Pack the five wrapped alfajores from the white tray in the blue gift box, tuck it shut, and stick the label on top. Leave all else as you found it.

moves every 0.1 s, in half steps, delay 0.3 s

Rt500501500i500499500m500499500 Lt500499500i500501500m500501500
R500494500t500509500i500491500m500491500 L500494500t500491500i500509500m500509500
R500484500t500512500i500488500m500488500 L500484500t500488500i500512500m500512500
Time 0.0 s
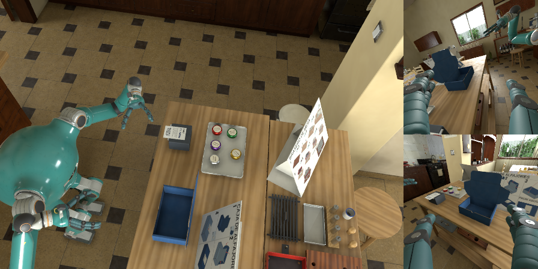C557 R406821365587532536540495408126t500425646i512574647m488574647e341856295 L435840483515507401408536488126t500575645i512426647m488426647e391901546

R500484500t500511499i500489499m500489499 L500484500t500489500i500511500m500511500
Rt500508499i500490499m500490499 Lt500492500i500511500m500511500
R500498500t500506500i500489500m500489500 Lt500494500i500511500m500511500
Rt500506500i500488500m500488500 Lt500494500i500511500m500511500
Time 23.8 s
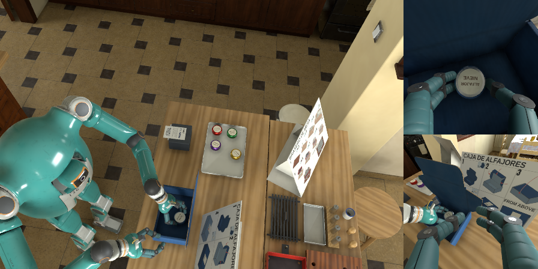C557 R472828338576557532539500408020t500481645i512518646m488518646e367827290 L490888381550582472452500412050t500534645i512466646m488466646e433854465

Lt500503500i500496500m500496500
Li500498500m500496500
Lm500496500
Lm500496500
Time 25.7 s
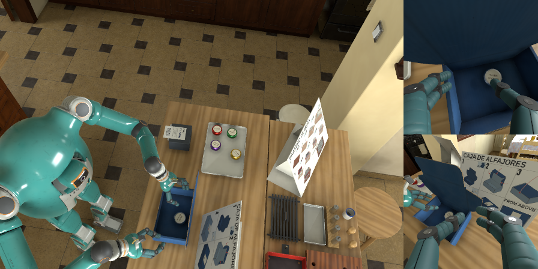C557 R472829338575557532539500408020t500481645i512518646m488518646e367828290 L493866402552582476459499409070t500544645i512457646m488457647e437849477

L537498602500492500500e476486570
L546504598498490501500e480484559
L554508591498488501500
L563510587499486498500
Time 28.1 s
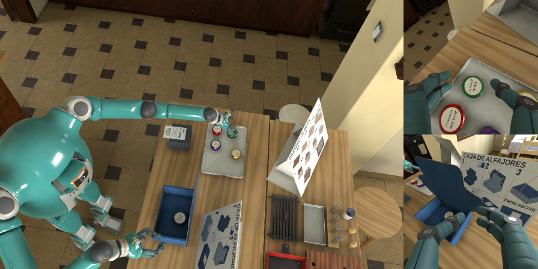C557 R472829338576557532539500408020t500481645i512518646m488518646e367828290 L557873504559576527536504407070t500545645i512457646m488457647e448826492

L501520497t500498500i500502500m500501500
L502538495t500494499i500505500m500504499
L501544493t500498500i500502500m500501500
L502538495t500495500i500504500m500504500
L501534497t500501500i500499500m500499500
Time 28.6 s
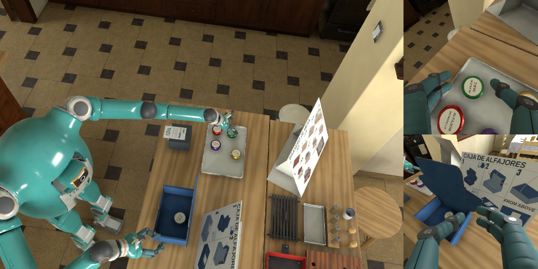C557 R471828338576557532539500408020t500481645i512518646m488518646e367827290 L557876504559576527537504407069t500544645i512457646m488458647e448826491

L501530497i500499500
L502530499t500502500m500499500
L501526502
L500514500
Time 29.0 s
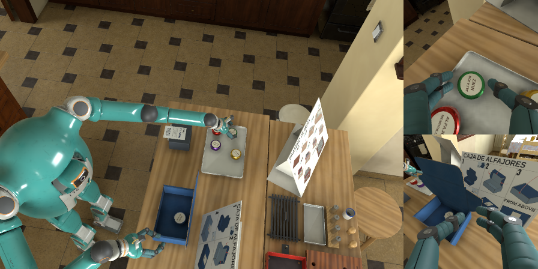C557 R472829338576557532539500408020t500481645i512518646m488518646e367828290 L558884503559576527537504407063t500540645i512460646m488460647e449827487

hold
hold
Lt500496500i500504500m500504500
Lt500495500i500505500m500505500
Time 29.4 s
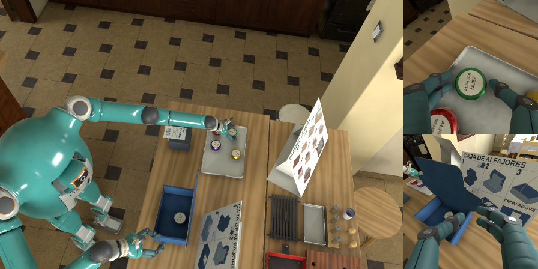C557 R472828338576557532539500408020t500481645i512518646m488518646e367828290 L558888503559576527537505407065t500542645i512459646m488459647e450827483

Lt500495500i500505500m500505500
Lt500495500i500505500m500505500
Lt500495500i500505500m500505500
Lt500499500i500505500m500505500
Lt500501500i500505500m500499500
Li500505500
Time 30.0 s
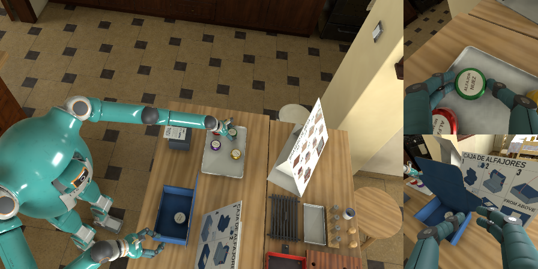C557 R472829338576557532539500408020t500481645i512518646m488518646e367828290 L558888503559576527537505407055t500537645i512464646m488464647e450827483

Li500505500m500499500
Li500505500
Lt500496500i500501500m500503500
Lt500492499i500502499m500505499
Li500503499m500505499
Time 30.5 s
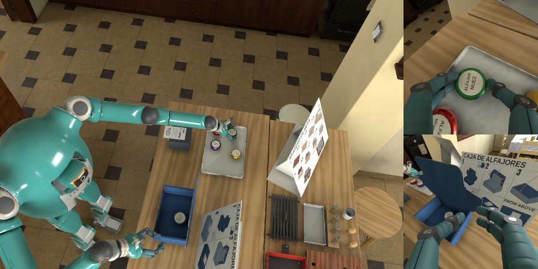C557 R472829338576557532539500408020t500481645i512518646m488518646e367828290 L558888503559576527537505407052t500537645i512471647m488464647e450827483

Lt500493499i500506499m500506499
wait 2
L496482488t500493499
L489462474500498500500
L478454451501498497500
L464460427500498496500t500493499i500503499m500508499e468538534
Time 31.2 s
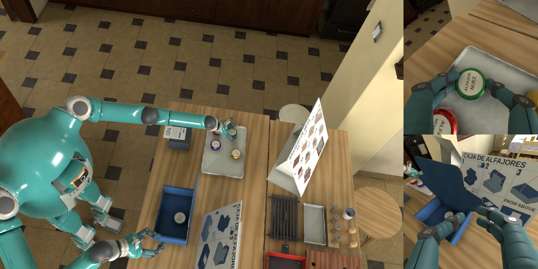C557 R472829338575557532539500408020t500481645i512518646m488518646e367828290 L557888503559576527537505407048t500535645i512472646m488466646e450827483

L452470412501498493500
L448478408500498491500
L443484408497500490500
L437486409497500490500
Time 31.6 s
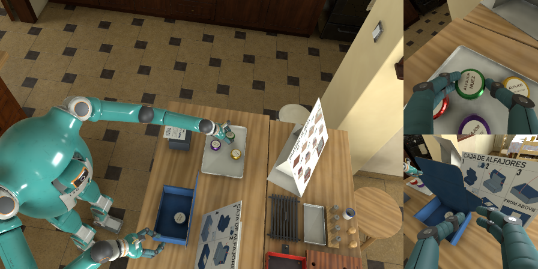C557 R472829338575557532539500408020t500481645i512518646m488518646e367828290 L552879490560575528538504408046t500533645i512475646m488466647e445834490

L430488417496500488500i500500501e465540502
L423490422496500487500e462540505
L417488427495500485500e454550496
L413490432495502485500e437568473
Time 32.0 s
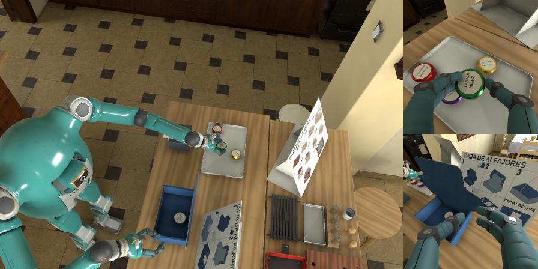C557 R472829338576557532539500408020t500481645i512518646m488518646e367828290 L539875471566570528539500408044t500533645i512477645m488466647e437843491

L413486436495502485500e429570461
L412486439493500486500e425566452
L415488437494500487500e435554450
L419488431496500491500e440546438
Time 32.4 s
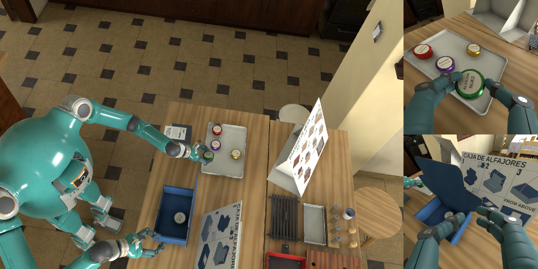C557 R472828338576557532539500408020t500481645i512518646m488518646e367828290 L521873456573563525537492408044t500533645i512477646m488465647e426855490

L430488421e459532426
L442486410499498503500e473520404
L460488401501498511500e486506382
L474490394504498518500e492492361
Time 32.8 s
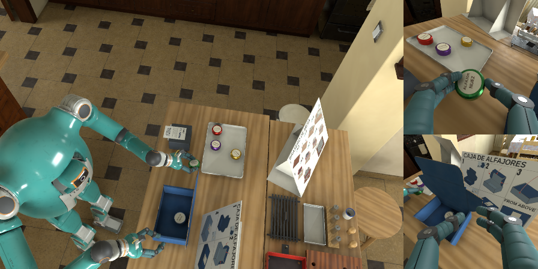C557 R472829338575557532539500408020t500481645i512518646m488518646e367828290 L503870441578559522536486408044t500533645i512477646m488465647e412867479

L489492392506496521500e501474359
L498496392505496524500e508458362
L506500399507498523500e520448387
L508506409506498521500e530446416
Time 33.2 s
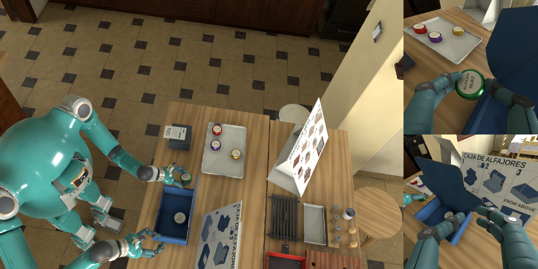C557 R472829338576557532539500408020t500481645i512518646m488518646e367828290 L495868420572565524539491408044t500533645i512477646m488465647e408869455

L508508436504498516500
L504512462503498510500
L503510483501500506500
L503504492
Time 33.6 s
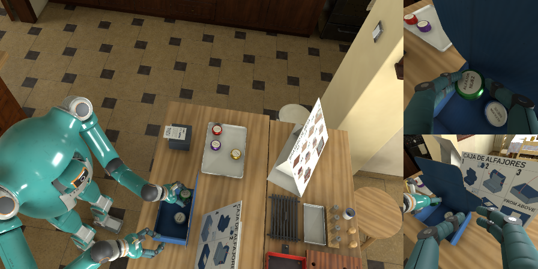C557 R472829338576557532539500408020t500481645i512518646m488518646e367828290 L496868401561574529541501409044t500533645i512477646m488465647e412859431

hold
hold
hold
L499518498500502500500
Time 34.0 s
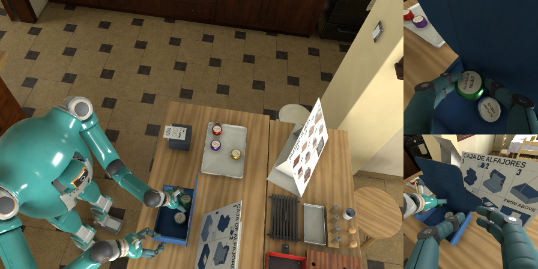C557 R472829338576557532539500408020t500481645i512518646m488518646e367828290 L496870396557577530542504409044t500533645i512477646m488465647e414855426

L499538498500504500500
L499548498
L499548498
L499548498
L500548500
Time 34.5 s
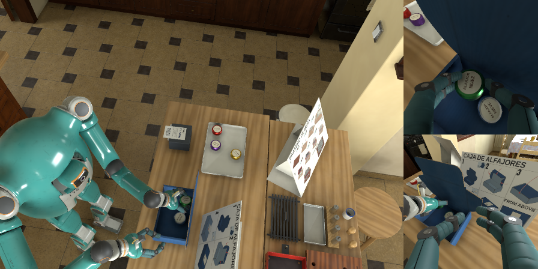C557 R472829338576557532539500408020t500481645i512518646m488518646e367828290 L496874395557577529540504409044t500533645i512477646m488465647e413856427

L502540499
L500530500t500496499m500507499
L500516500t500499500m500502500
Lt500501500i500499500m500499500
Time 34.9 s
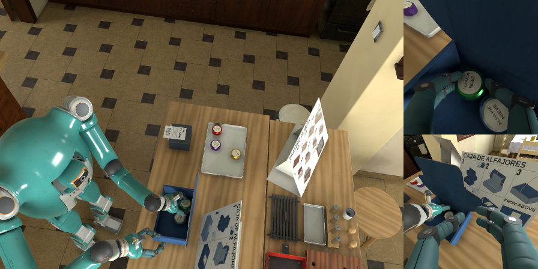C557 R472829338575557532539500408020t500481645i512518646m488518646e367828290 L496884395558577529540504408044t500533645i512477646m488465647e410858429

Lt500502500i500497501m500498500
Lt500503500i500496501m500497500
L499508503t500504500i500494501m500496500
Lt500505500i500483501m500494500
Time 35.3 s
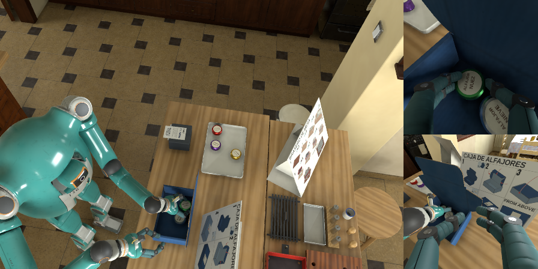C557 R471829338576557532539500408020t500481645i512518646m488518646e367828290 L496887395558576529540504408046t500534646i512477645m488465647e410858429

Lt500503500i500481502m500497500
Lt500501500i500483501
Li500494500m500501500
Li500502500m500503500
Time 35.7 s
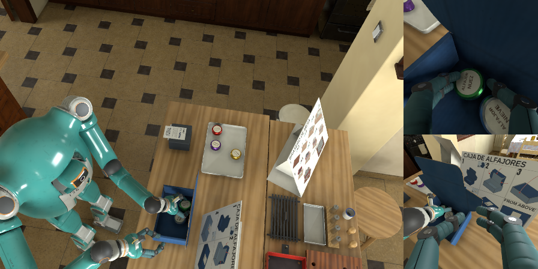C557 R471829338575557532539500408020t500481645i512518646m488518646e367828290 L496887395558576529540504408055t500538646i512471645m488460647e410859429

hold
Li500504500
hold
hold
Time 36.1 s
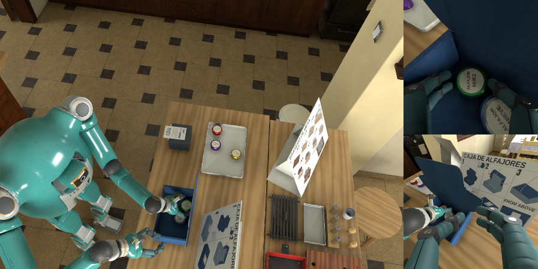C557 R471828338576557532539500408020t500481645i512518646m488518646e367828290 L496888395558577529540504408063t500540645i512458647m488460647e410859429

L500482500502504499500
L497458499501506497500e505500506
L489432501499510494500
L479416503497514490500t500504500i500496500m500496500
L470418508498518483500t500505500i500495500m500495500
